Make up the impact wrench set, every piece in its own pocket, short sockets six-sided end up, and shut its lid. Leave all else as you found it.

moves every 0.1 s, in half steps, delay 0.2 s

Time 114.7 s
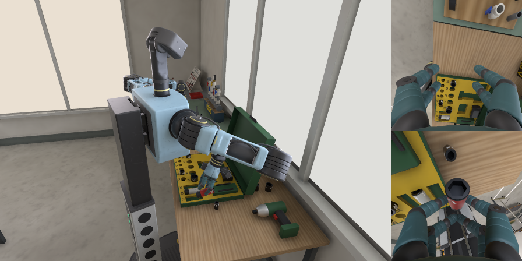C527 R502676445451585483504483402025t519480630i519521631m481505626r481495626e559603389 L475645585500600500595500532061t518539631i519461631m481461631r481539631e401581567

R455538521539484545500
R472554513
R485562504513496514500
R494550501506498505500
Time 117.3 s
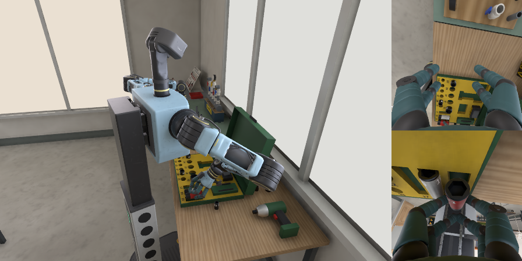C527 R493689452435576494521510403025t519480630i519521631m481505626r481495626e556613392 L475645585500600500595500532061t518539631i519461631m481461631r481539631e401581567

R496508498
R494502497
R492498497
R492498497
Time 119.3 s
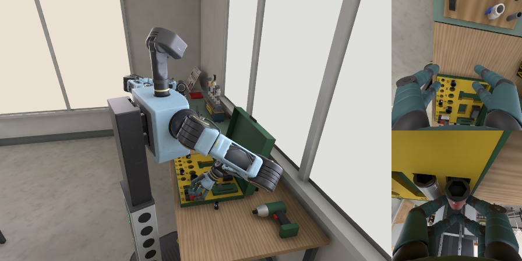C527 R493691451429570492521510403025t519480630i519521631m481505626r481495626e555616393 L475645585500600500595500532061t518539631i519461631m481461631r481539631e401581567

R500498498500500504500
hold
hold
hold
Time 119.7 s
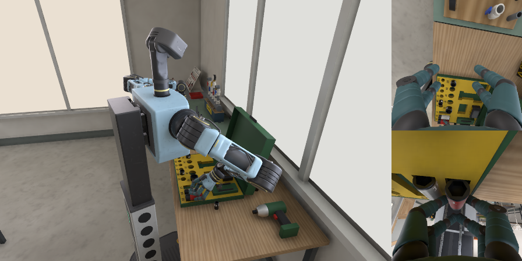C527 R493691451427568491521510403025t519480630i519521631m481505626r481495626e554616393 L475645585500600500595500532061t518539631i519461631m481461631r481539631e401581567

R500500498t500516495i500473488m500487493r500513493
Rt500504499i500493498m500497498r500503498
Rt500499500i500502500m500501500r500498500
Rt500497500i500504500m500503500r500497500
Rt500494500i500506500m500508501r500492501
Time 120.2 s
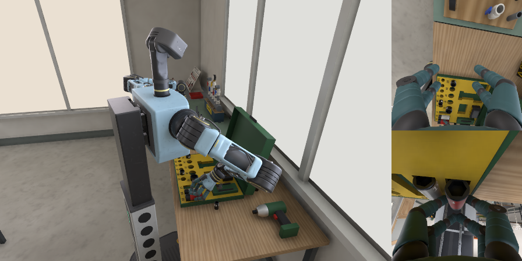C527 R493691451427567491521510403026t519479630i519522631m481506626r481494626e554616393 L475645585500600500595500532061t518539631i519461631m481461631r481539631e401581567

Rt500494500i500506500m500514503r500487503
Rt500498501i500502500m500514504r500486504
Rm500512503r500489503
Rt500500501m500508502r500492502
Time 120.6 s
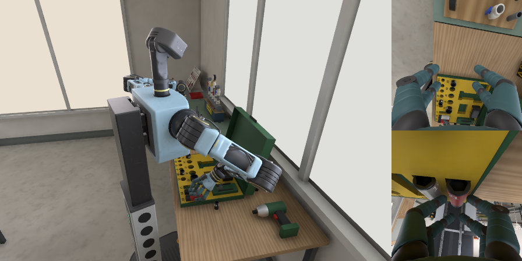C527 R494691451427568491521510403037t519474630i519527631m481515628r481484628e554616393 L475646585500600500595500532061t518539631i519461631m481461631r481539631e401581567

hold
Rm500503501r500497501
hold
hold
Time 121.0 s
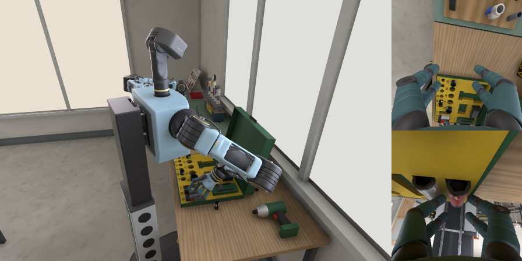C527 R494691451427568491521510403037t519474631i519527631m481526631r481474631e554616393 L475645585500600500595500532061t518539631i519461631m481461631r481539631e401581567

R498474498t500492499i500507500m500509500r500492500
R498450496t500481499i500518500m500519500r500481500
R502426496502498500500t500481499
R513420491504496498500t500488500
R542430481513486493500t500496500
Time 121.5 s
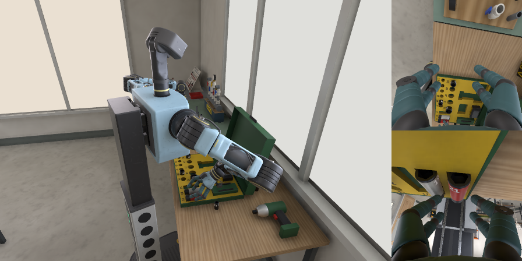C527 R494685451427568492521510403065t519458631i519539631m481540631r481461631e555614391 L475646585500600500595500532061t518539631i519461631m481461631r481539631e401581567

R576444468526476487500
R612464454535464478500
R635480445541454473500i500501500
R650490441544448471500
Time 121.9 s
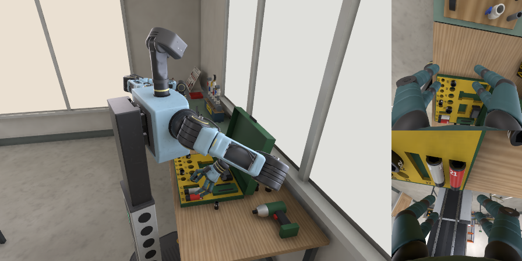C527 R503676448432573492531519407074t519454631i519544631m481544631r481456631e556606383 L475646585500600500595500532061t518539631i519461631m481461631r481539631e401581567

R656496437544444469500
R660498436542440467500
R660500436540438466500
R660500436536436466500
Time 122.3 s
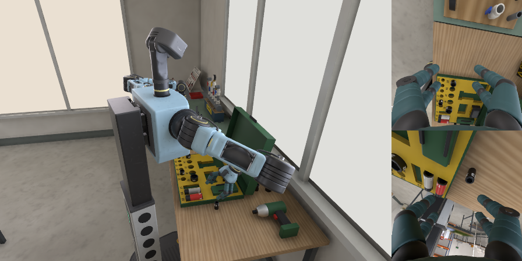C527 R526675439446584494558532425074t519454631i519545631m481545631r481455631e553598372 L475645585500600500595500532061t518539631i519461631m481461631r481539631e401581567

R660500436532436465500e478466459
R663500434528434463500e482470468
R661500434526434463500
R661500434522432462500
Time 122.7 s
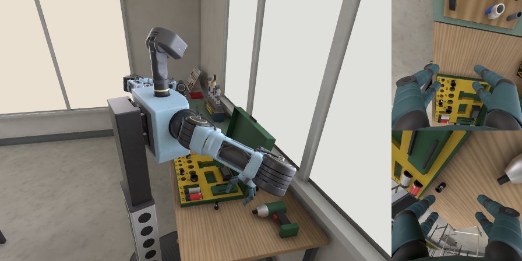C527 R551675430464593496584531455074t519454631i519545631m481545631r481455631e550593365 L475645585500600500595500532061t518539631i519461631m481461631r481539631e401581567

R660500436520432462500
R660500436516432462500
R656504437512432463500
R633508445508442467500
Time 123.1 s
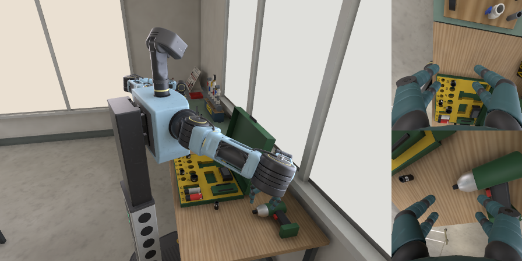C527 R575676421482598499598517490074t519454631i519545631m481545631r481455631e548591362 L475645585500600500595499532061t518539631i519461631m481461631r481539631e401581567

R604514455505454472500
R566528471502470480500
R534538484
R513534491
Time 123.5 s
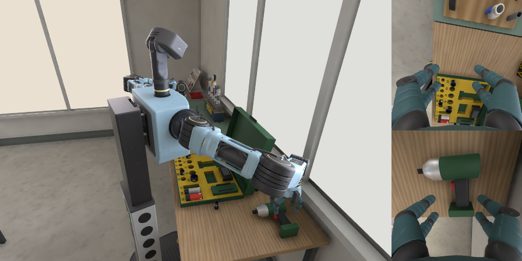C527 R594677414497600500599503517074t519454631i519545631m481545631r481455631e548591362 L475645585500600500595500532061t518539631i519461631m481461631r481539631e401581567

hold
R500508498
hold
hold
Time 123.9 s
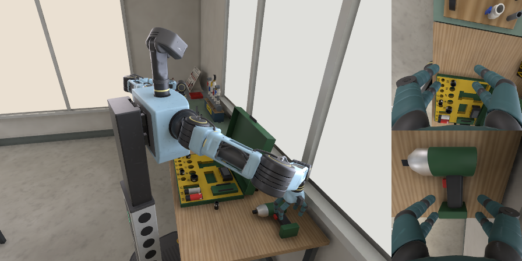C527 R596682413500600500598500520074t519454631i519545631m481545631r481455631e548592364 L475645585500600500595500532061t518539631i519461631m481461631r481539631e401581567

hold
R494514497t500506500i500495500m500494500r500505500
R490528497500502500500
R488546497t500506500i500495500r500505500
R490554497t500505500i500495500m500495500r500505500
